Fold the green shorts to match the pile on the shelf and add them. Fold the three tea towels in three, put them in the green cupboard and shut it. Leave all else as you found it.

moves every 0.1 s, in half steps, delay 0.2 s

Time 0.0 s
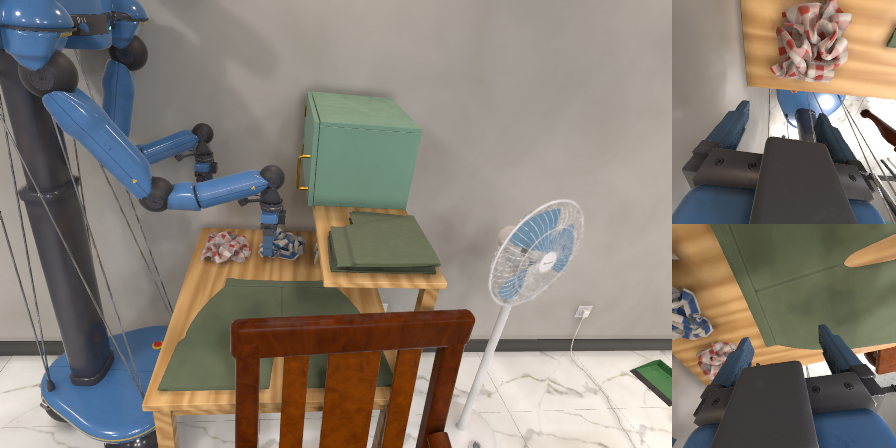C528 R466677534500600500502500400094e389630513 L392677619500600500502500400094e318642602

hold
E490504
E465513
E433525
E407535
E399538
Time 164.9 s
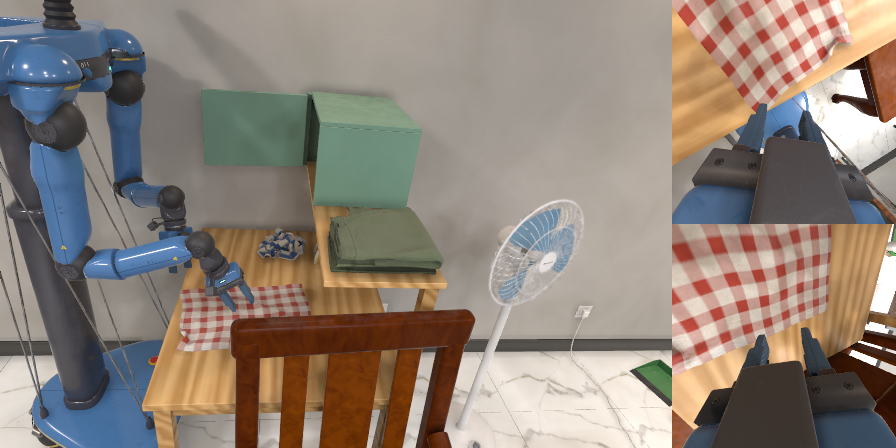C528 R452702491546588509587453517048e347667477 L397702527515595472446484417047e331665597

R440500508499500508500 L496498524517526493500
R440498507499500508500 L496498524517526493500
R440498507499498508500 L496498524518528495500
R442500506499498508500 L496498522518528495500
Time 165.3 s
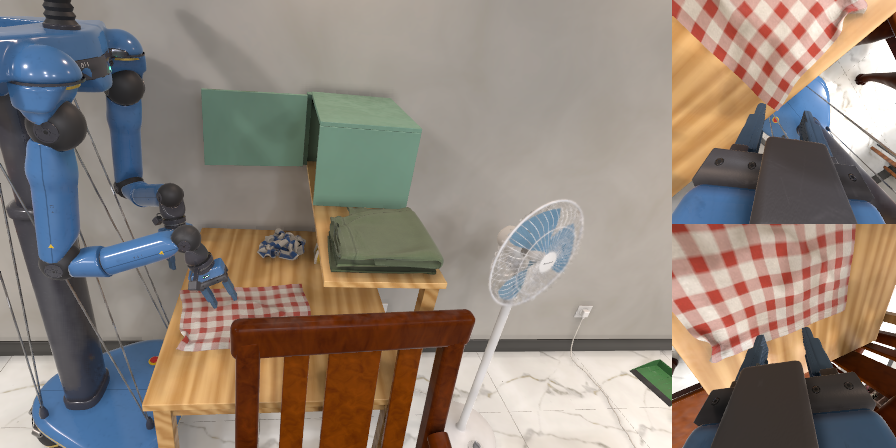C528 R439702492540591507590459518051e338666476 L396702533515597481429497429050e331665597

R440500509499500510500 L496498522518526495500
R440498509499500510500 L498498524517526493500
R440498507499500508500 L498498524517528493500
R440500507499500508500 L498498524518528495500
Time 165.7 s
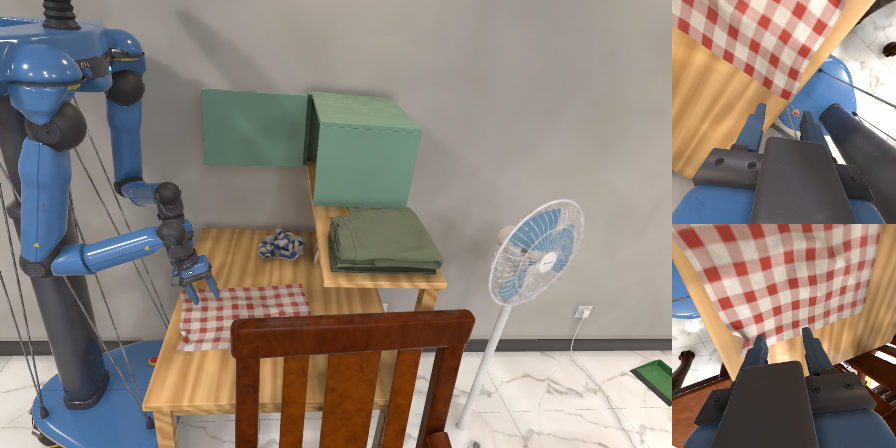C528 R425701494534594506592466519051e329663472 L395701538516598491416509447050e331665598

R440500507499500510500 L496498524518526495500
R444498506499500510500 L496498522516526495500
R454498505498500506500 L497498518514522495500
R466500505498500504500 L499498512510514495500
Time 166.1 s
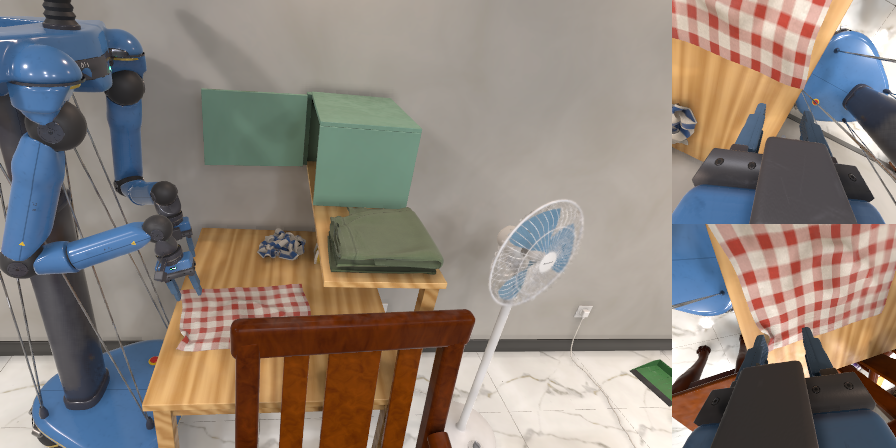C528 R412701495527596505594472519051e321660467 L394701543520598500407519467050e330665600

R484500501 L500500506504508498500
R496500500
hold
hold
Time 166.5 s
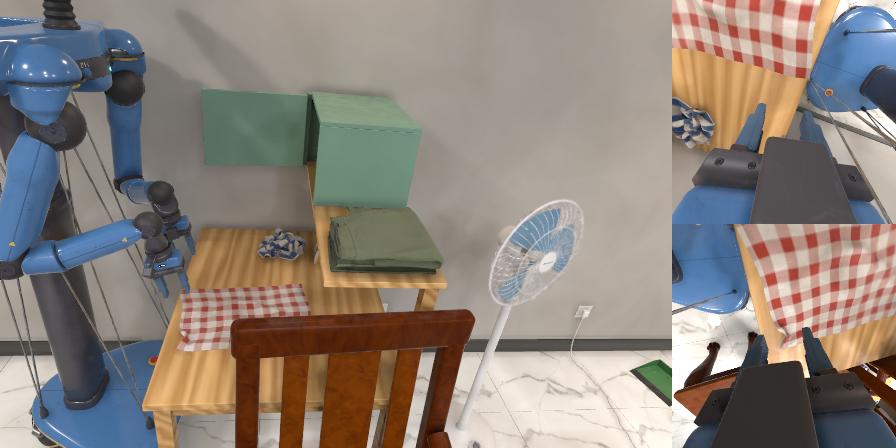C528 R404701496524597504595475519051e318658463 L394701546524597504405524481050e329664602

R500500500
B505492500
B514479500
B521468500
R509504489502498502500 B523466500
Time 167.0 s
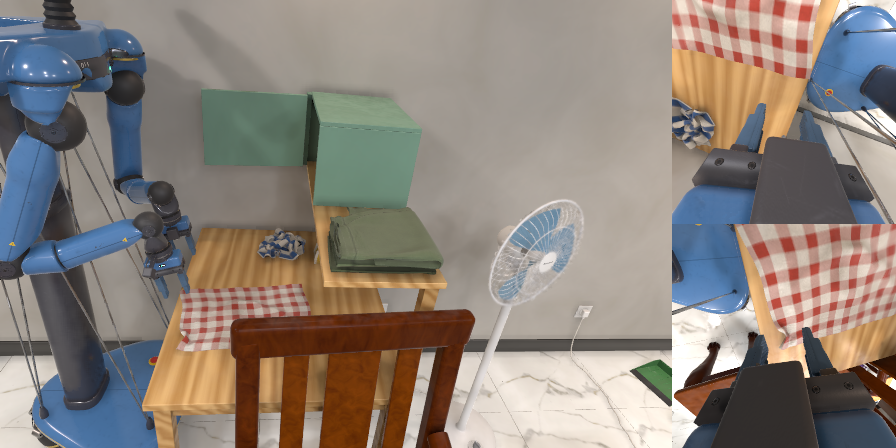C528 R404701496524597504595475519051e318658462 L394701546524597504405524481050e330664600

B520472500
R500500500 B511484500
hold
L487496515
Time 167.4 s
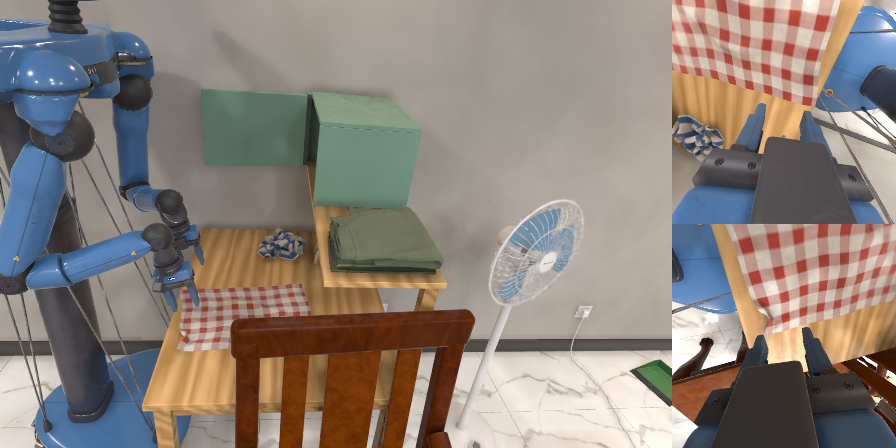C528 R416701481523597505595476520051e329658449 L406701531523597505405524481050e340664588

hold
hold
hold
hold
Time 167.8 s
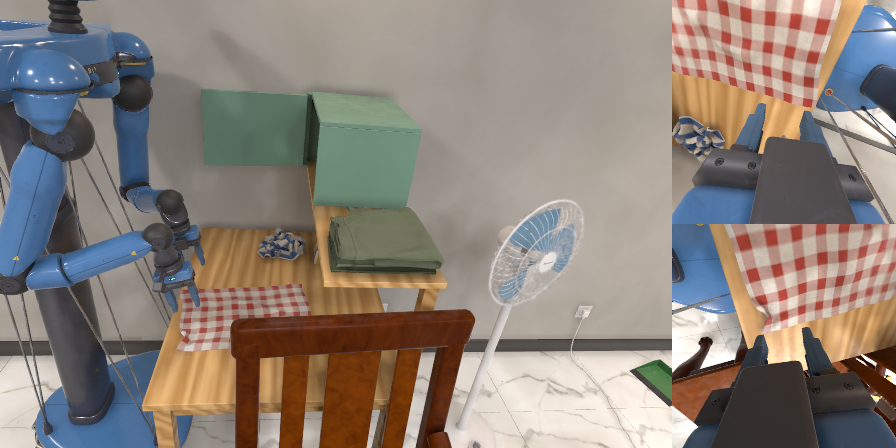C528 R415700483524597504595476520051e329658449 L405701533524597504405524481050e341664587

hold
hold
hold
hold
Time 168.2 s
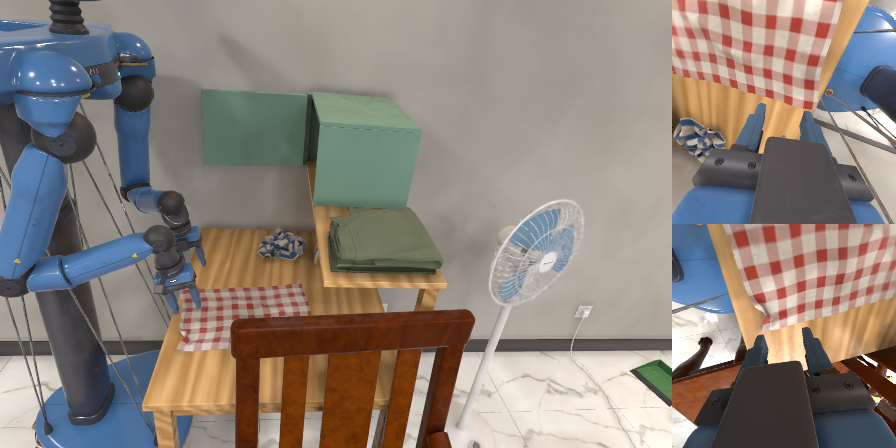C528 R417701481524597505595476520051e330658448 L406701531523597505405524481050e341664587

R502506498 L502506498
R502520498e500518500 L502520498e500518500
R500536498e500536500 L500536500e500536500
R500544500e500544500 L500544500e500544500
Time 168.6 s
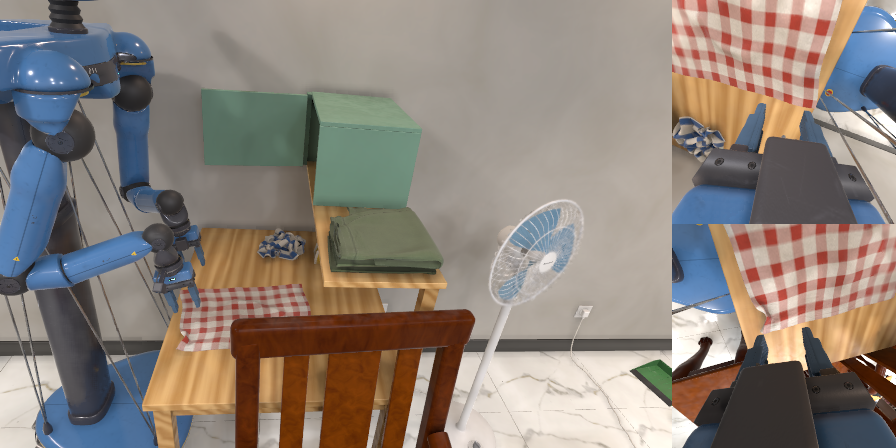C528 R416701482524597505595476520051e329658448 L406701532524597504405524481050e341664587

R500544502e500542500 L500544500e500542500
R500540502e500540500 L500540500e500540500
R500528500e502538500 L500528500e502538498
hold
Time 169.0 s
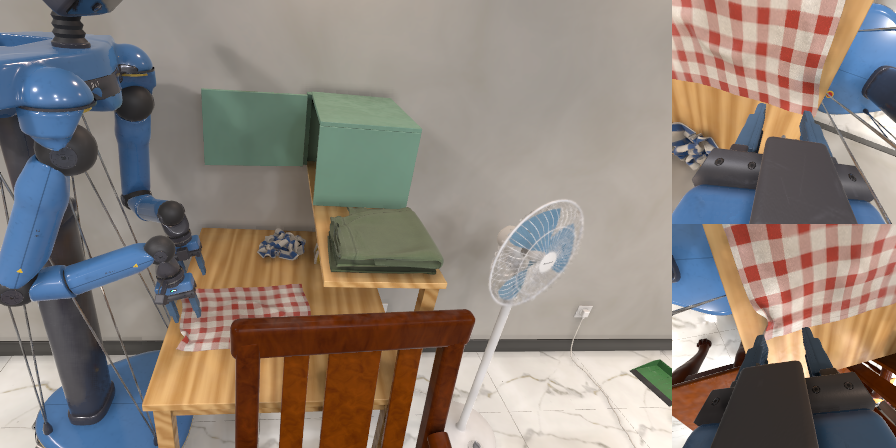C528 R416711481524597505595476520051e329667448 L406711532523597504405524481050e341673587

hold
hold
hold
R498502500500500500496 L498502500500500500496
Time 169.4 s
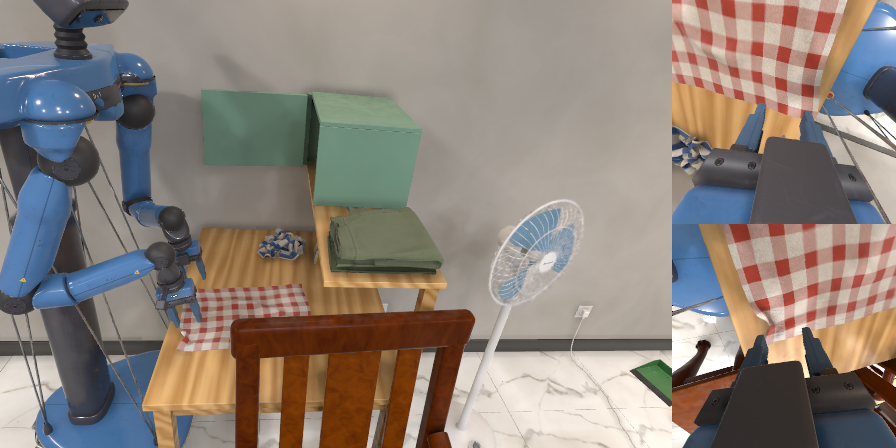C528 R416714481524597505595476520051e330671448 L406714532524597504405524481050e341678587

R496510496500500504500 L492510501498498504500
R493520492499500510489 L486520499499494508489
R491530489497500514500 L478530498497490514500
R487538487495500516492 L470538496495490518492
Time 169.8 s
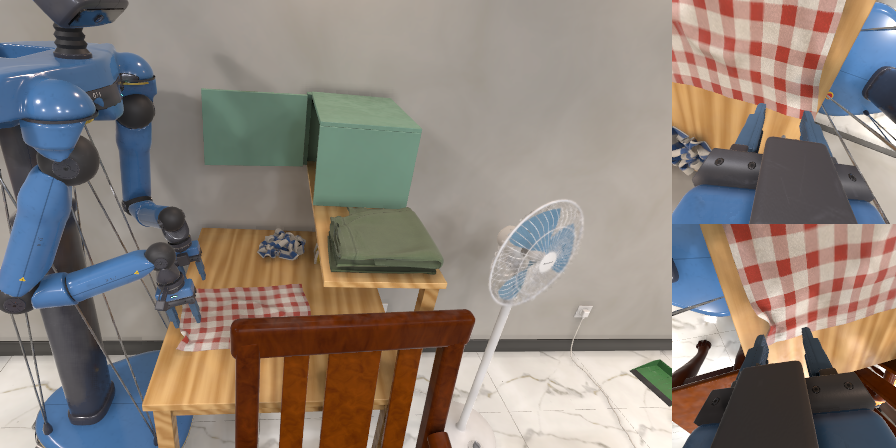C528 R416715481523597505595477520046e329671449 L405715532522597504405523480050e341678587

R485542487495500518500 L468544496495488518500
R487542489497498518500 L472542496495488516500
R491534491499500512500 L482532497497494510500
R496524496 L492522499
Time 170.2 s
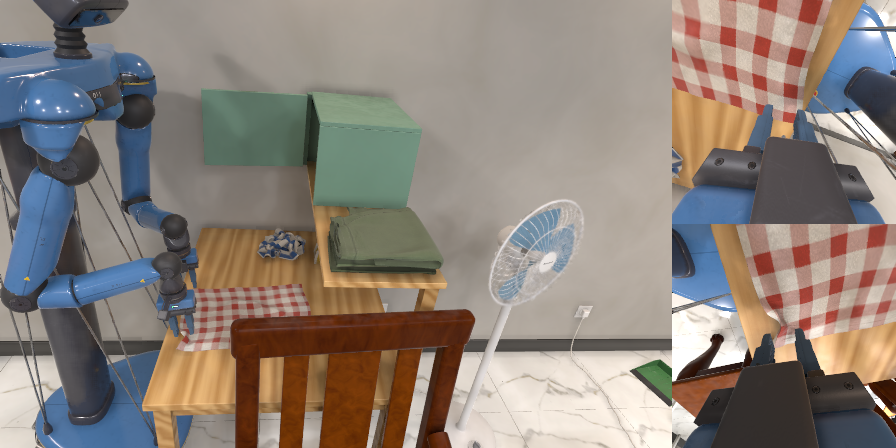C528 R413723479510599502597489521032e332673452 L399723531510599503405510472032e340678587

R498518498 L498518498
R498516500 L500516498
R500512500 L500514500
R500508500 L500510500
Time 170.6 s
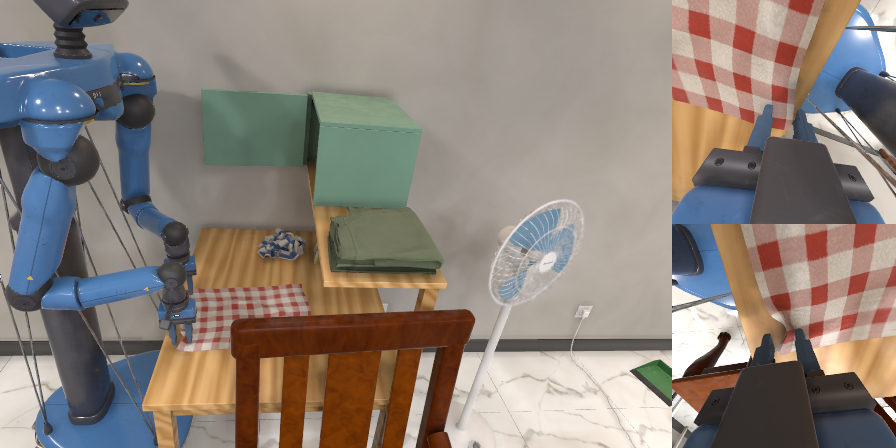C528 R412730477505600501598495521032e332673453 L397730530505600502405506469032e339677588

R500506500 L500506500
R500504500
L500502500
hold
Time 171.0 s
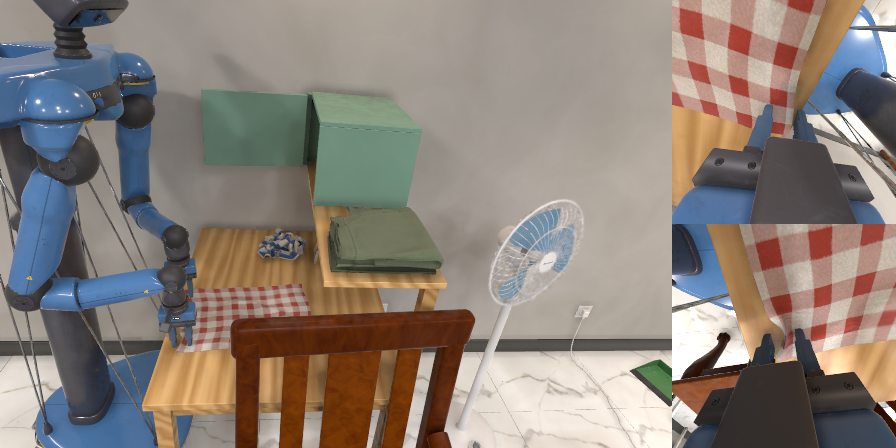C528 R412732477505600501598495521031e332673453 L397732530505600501405506469032e339677588

hold
R502504500500500500494 L500502500500500500492
R502504500500500500487 L502502502500500500490
R504504502 L504502502502500500490
R510502503500500498486 L508502503
R510502501500500498500 L510502503500500498490
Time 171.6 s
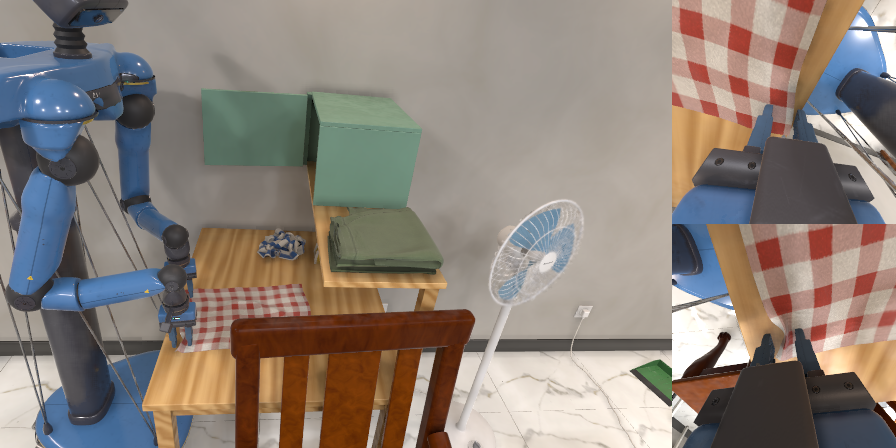C528 R411732477504600501598496521026e333673453 L397732530505600501405505469030e339677588

R510502501502500498495 L510502503500500498490
R508504501 L506502504502500500495
R508504501 L508502503502500498494
R508504501500500498500 L508502501500500498494
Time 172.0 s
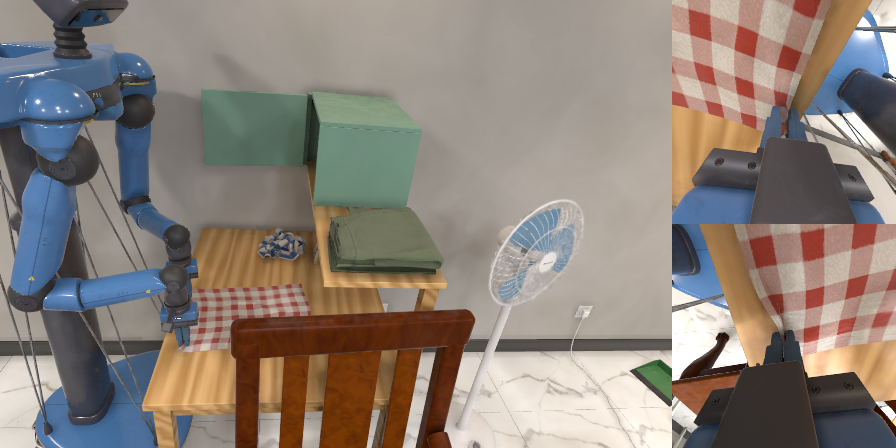C528 R413732478506600501598494521006e333674454 L398732531506600502405506469012e339677587

R506504502 L506504502
R504504502 L506504502
hold
hold
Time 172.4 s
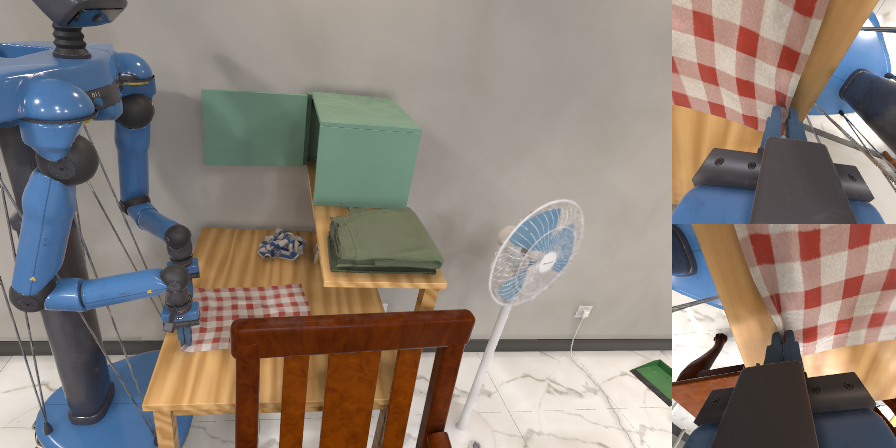C528 R415732478507600501598493521006e334674454 L400732531507600502405507469004e339678587

hold
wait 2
R502500500 L502498502502500500500
R504494500502500498500 L504494502502500498500
R508486501502500496495 L506488502502500496495
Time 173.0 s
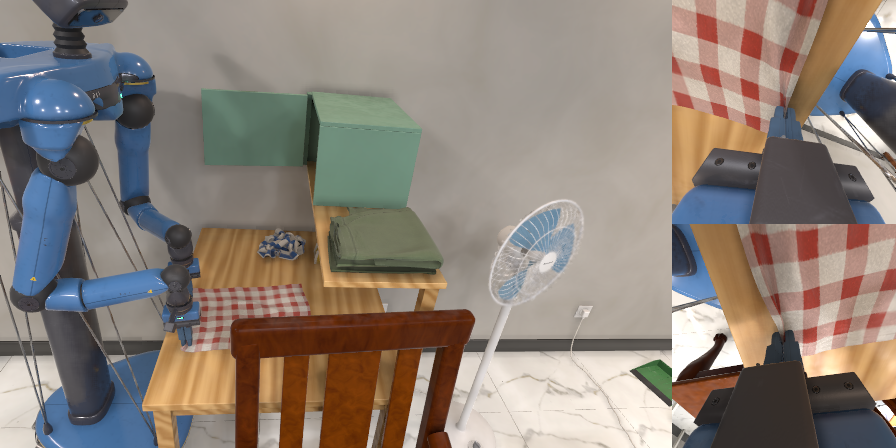C528 R415732478507600501598493521005e335674454 L400731531507600502405508469003e340678587

R508482501502500494500 L506482504502500496500
R508482501 L508478503502500496500
R510480501500500494500 L512478503502500494500
R516474503501500490500 L518474505503502492500
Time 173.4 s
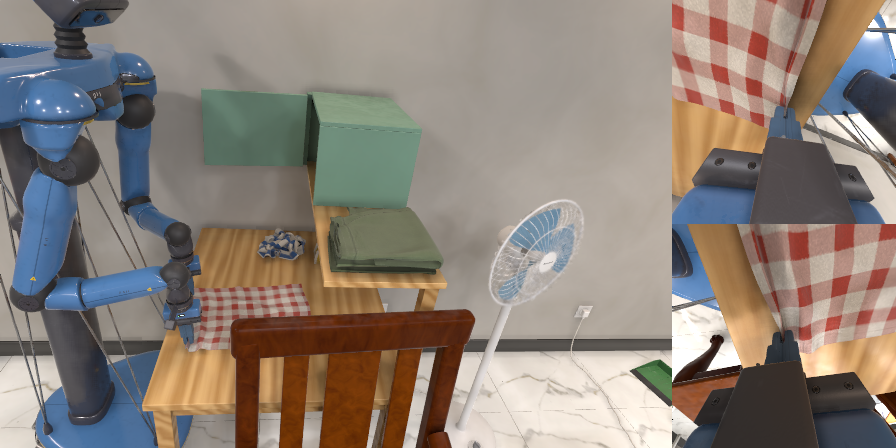C528 R416729478510599503597490520004e334674454 L401728532510599503405510469003e340678587

R522470504503500488500 L525468506503504488500
R526468504503500486500 L529466506505504486500
R529468506503500486500 L531466508505502486500
R531468506503500488500 L531468508503502488500
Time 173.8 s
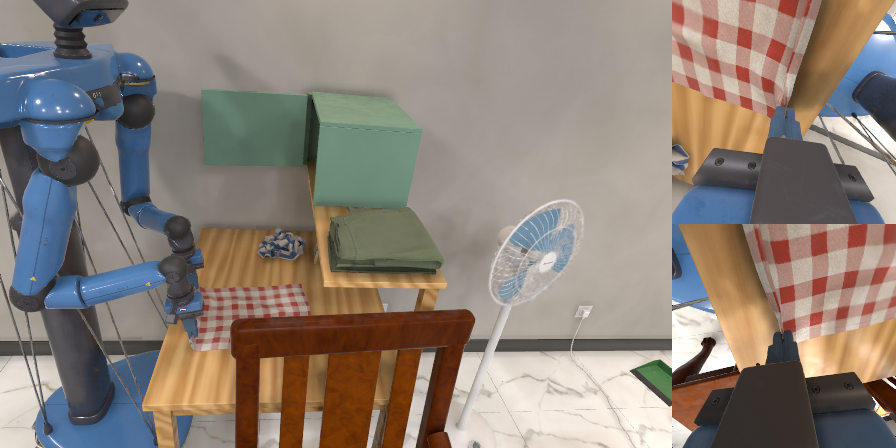C528 R421723479518598504596482520002e334674454 L406722533517598505406518471002e340678586

R533468506503500488500 L533468508503502488500
R535470505501500490500 L539468507503504490500
R538470505501500492500 L541468509503504492500
R543472507501500492500 L543470511503504492500
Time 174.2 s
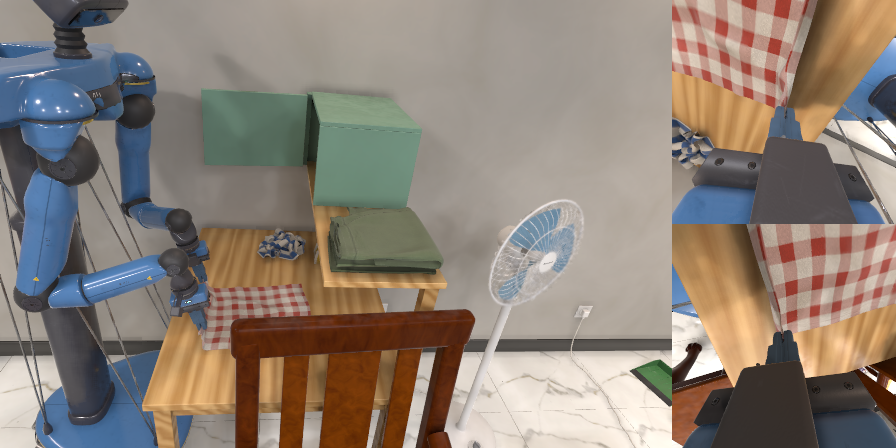C528 R427716480527596506594472520002e336675455 L413715535527596507408528474002e341678584

R543478507502500494500 L547476511502504494500
R543488507500500500500 L547486513500504500500
R543498507498500506500 L545496511500502506500
R540508505497500512500 L543508509499502512500
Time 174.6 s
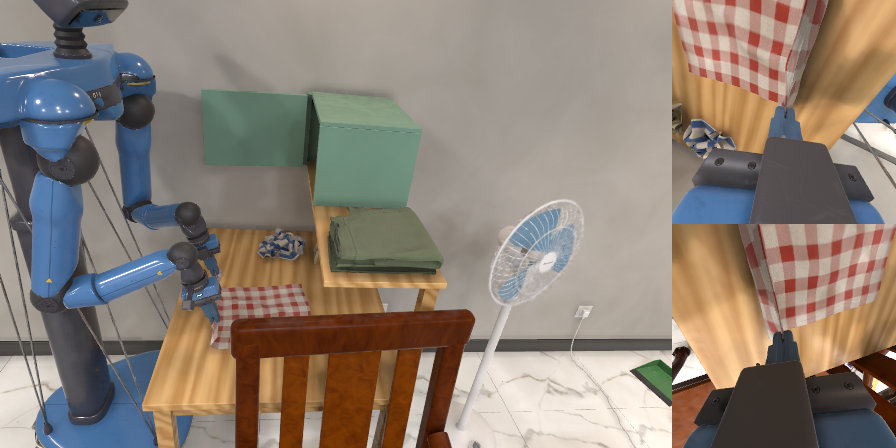C528 R437710482531595507593468520002e343677457 L423709537531595507408532477002e344679579

R538514505495500516500 L541516509497502516500
R535518505495500518500 L537520511495502518500
R533520506495500518500 L535522509495502518500
R530520504495500518500 L531524510497502516500
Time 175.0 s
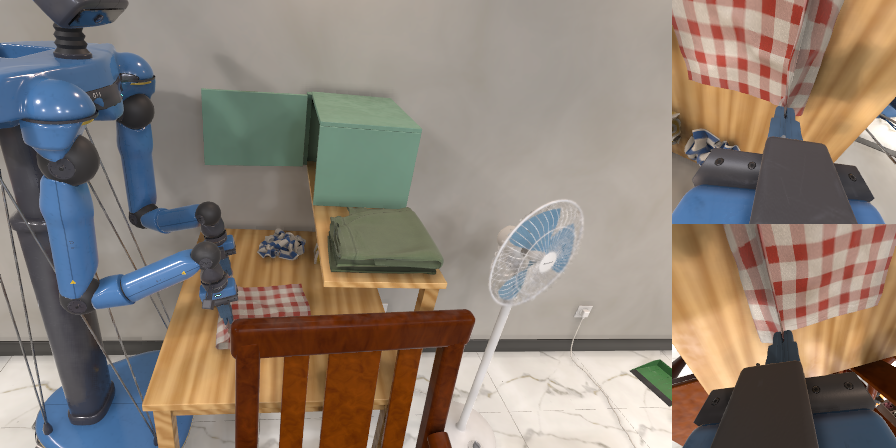C528 R446713483519598504596480520002e361680462 L434712539519598504404520478002e355680571

R526522502495500518500 L527524508497502518500
R522520502495500516500 L523522506497500518500
R520518502495500516500 L521520506497500518500
R518518501495500518500 L516520505497500518500
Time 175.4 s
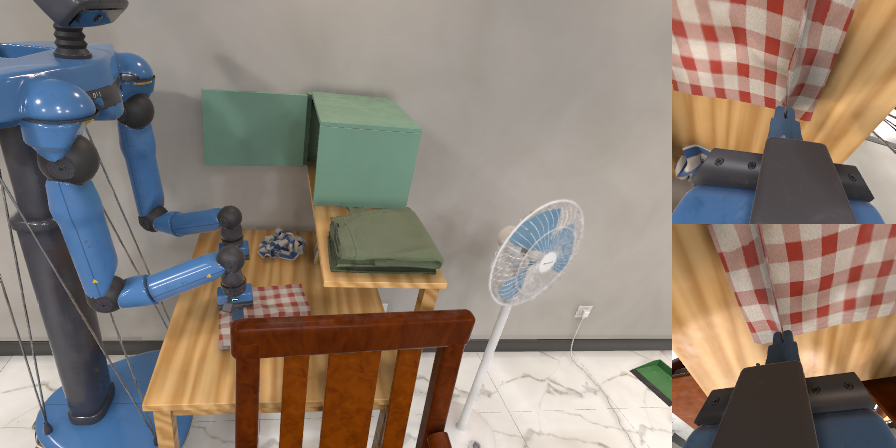C528 R453718484506600501598494521002e374680466 L440717541506600501402506479002e365680567

R516518501495500518500 L516520505497500518500
R514520501495500516500 L514520505497500518500
R514520501495500518500 L514520505497500518500
R514518499495502518500 L512520505497500518500
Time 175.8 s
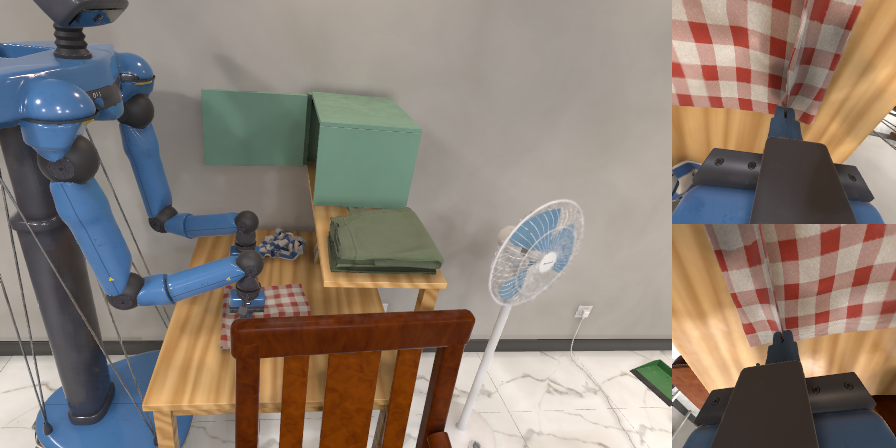C528 R456721485493600499597507521002e382679467 L444721541494600499402493479002e372679566

R512516499495502518500 L512518505497498518500
R510514499497500512500 L510516505497498514500
R508512499496500506500 L508512503499500508500
R506512500498500504500 L506512504500500504500
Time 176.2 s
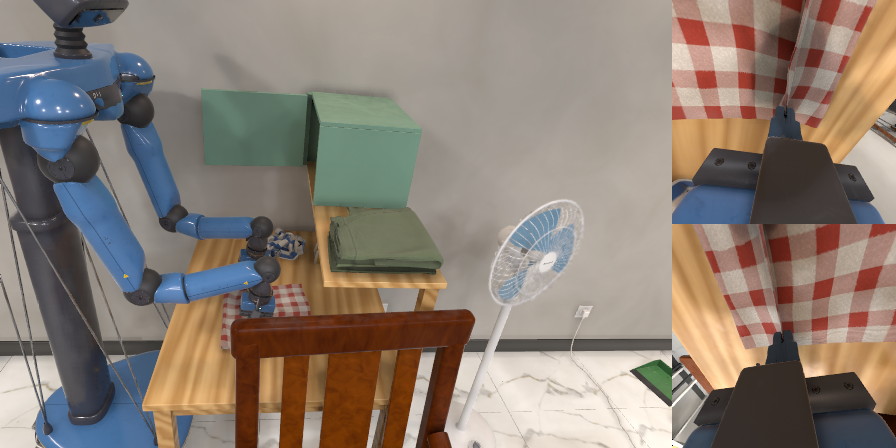C528 R459725486480598496596521520002e393676470 L447725542480598495404480479002e381676564

R506512500498500504500 L504512504500500504500
R508512497498500504500 L504512504500500506500
R506512498498500504500 L506512504500500506500
R506510498498500504500 L504510502
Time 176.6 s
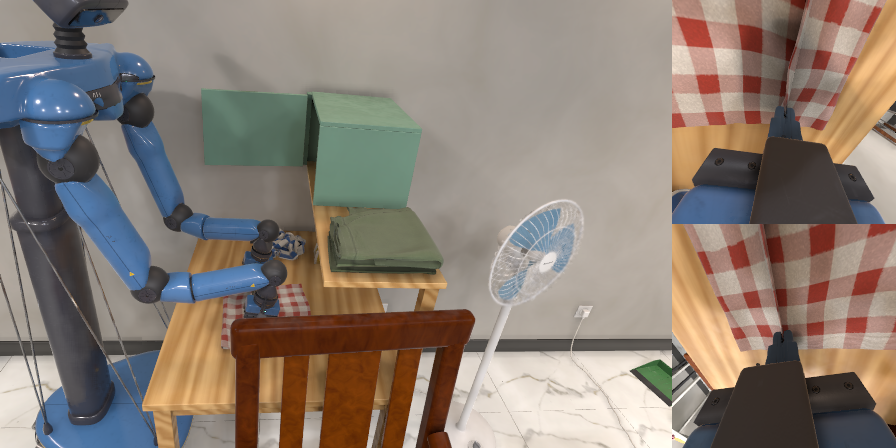C528 R461728486475597495595525520002e398674471 L449728543476597494405475480002e386675564

R504508498 L502508502502500504500
R500504498498500502500
hold
hold
